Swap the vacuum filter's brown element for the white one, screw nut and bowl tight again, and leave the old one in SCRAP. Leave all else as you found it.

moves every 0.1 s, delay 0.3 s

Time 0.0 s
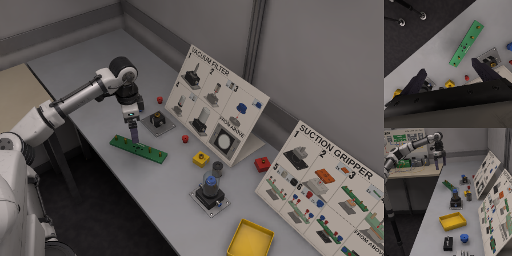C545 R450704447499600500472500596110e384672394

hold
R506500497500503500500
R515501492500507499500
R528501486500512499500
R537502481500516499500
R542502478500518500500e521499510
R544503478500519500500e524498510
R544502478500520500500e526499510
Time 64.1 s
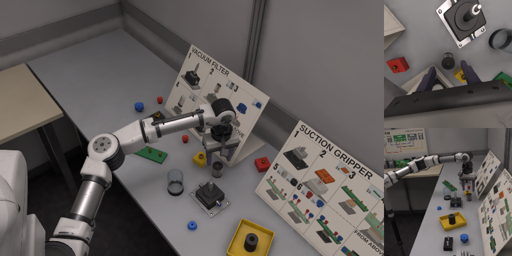C545 R523734439500600499404500471060e440688408

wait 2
R499510502500495500497
R499520503500489500500e499506502
R499529503500485500500
R500530502500484500500
R499527501500489500500
R500521501
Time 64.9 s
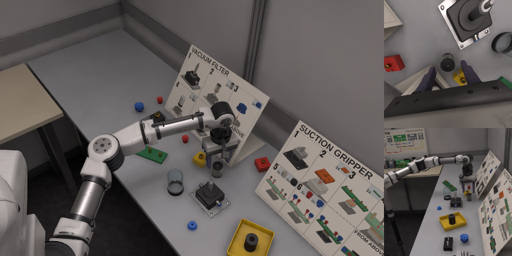C545 R523739440500600499408500462057e439690409

R500511500
hold
hold
R500500500500500500492
hold
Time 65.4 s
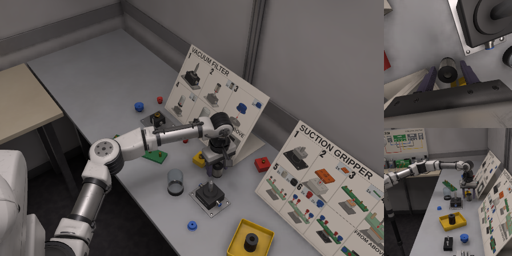C545 R523750440500600499413500451057e439695410

hold
R500500500500500500492
R500500500500500500492
R500500500500500500492
R500500500500500500492
R500500500500500500492
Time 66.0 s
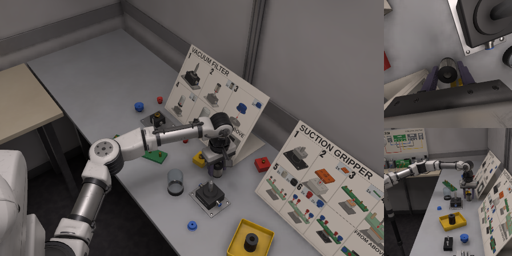C545 R523750440500600499413500451046e438695410

hold
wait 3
R500493500500499500500
R500483500500498500500
R500470500500494500500e502482497
R500460500500490500500e502476495
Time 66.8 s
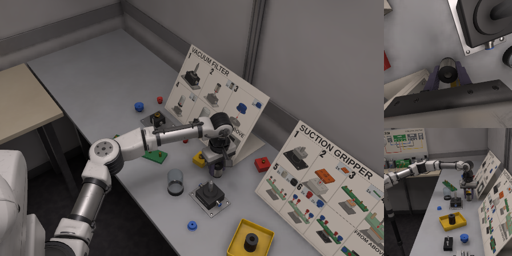C545 R523750440500600499413500451037e438695410

R500451500500487500500e505473494
R500447498500486500500e505474493
R497448489500485500500e500473493
R494454478500485500500e493475494
R490468465499485500500e483479496
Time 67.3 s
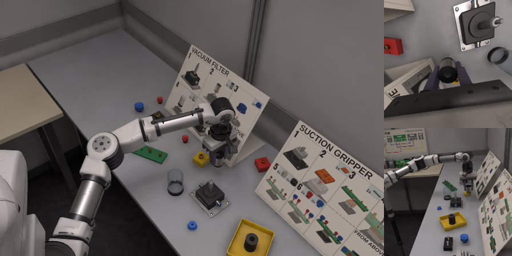C545 R523731440500600500421500438037e439687408

R488482456499485500500e477485498
R487495451499485500500e475490499
R488503453499486501500e478491498
R491512467499489501500e485498500
R495517482499492500500e491504502
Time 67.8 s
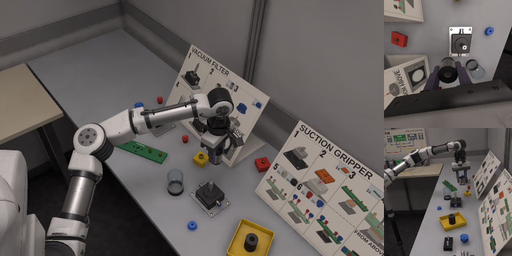C545 R519715425501600500440501420037e434675405

R499514493e495505502
R500506498
hold
R500500500
hold
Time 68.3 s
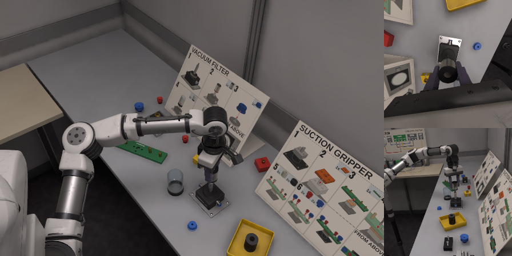C545 R516720413500600500453500412037e427674405

R500502500
R500506500
R500512501
R500517500
R499521500
R499524500
R500525500
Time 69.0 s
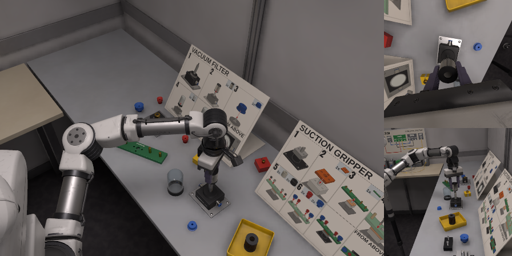C545 R516722413501600499452500412037e426675406

R500523500
R500519500e500506502
R500515500
R500509500
hold
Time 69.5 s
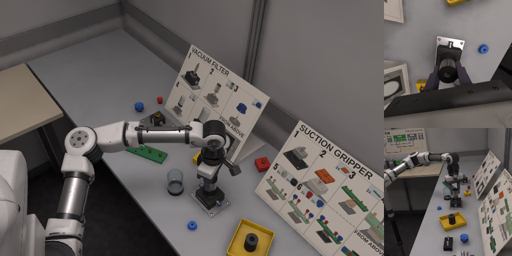C545 R515734413500600499452500412037e426681408

hold
R500503500500500501517
hold
hold
hold
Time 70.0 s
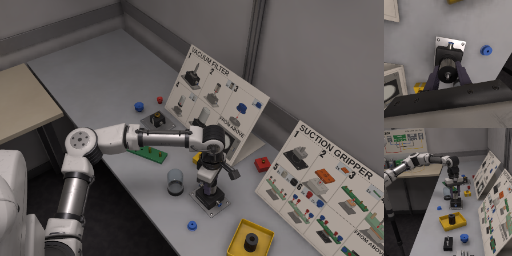C545 R515737413501600500452500412037e425682408

hold
hold
R500494500
R500484500
R500473500500503500506
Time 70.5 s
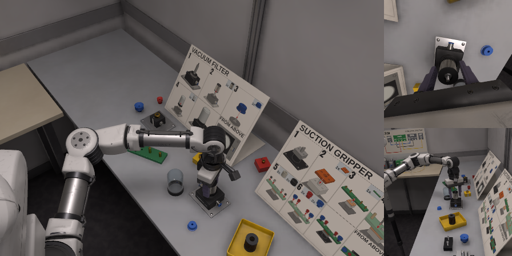C545 R515738413500600500452500412054e426683408

R499465500500508500500
R496467494500513500500e497485495
R491477483500517500500
R485488473500519500500
R482495468500520500500
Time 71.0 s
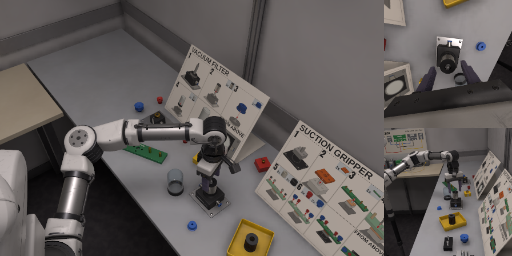C545 R515727413500600499446500416060e426679407

R481500467500520500500
R482504466500519500500
R483509468500519500500e486505500
R485516471500519500500e488508501
R487525477499519500500e491514503
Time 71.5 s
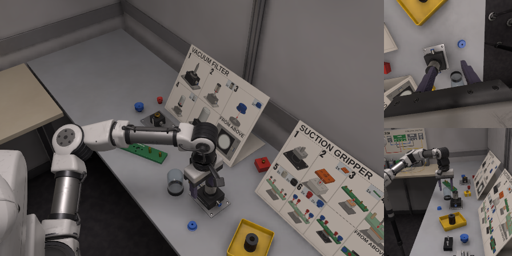C545 R507722399500600500422500438060e419677406

R491532484499519500500
R495534492500518500500
R498531496500516500500
R500522499500512501500
R500511500
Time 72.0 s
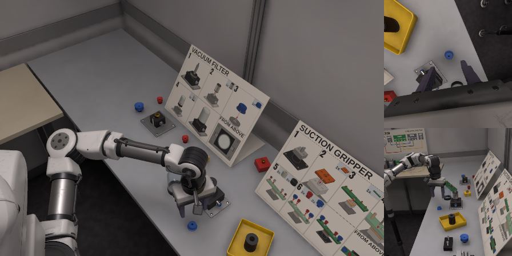C545 R501734387501600500406500467060e414682407

R500503500500501500500
hold
R500499500
hold
hold
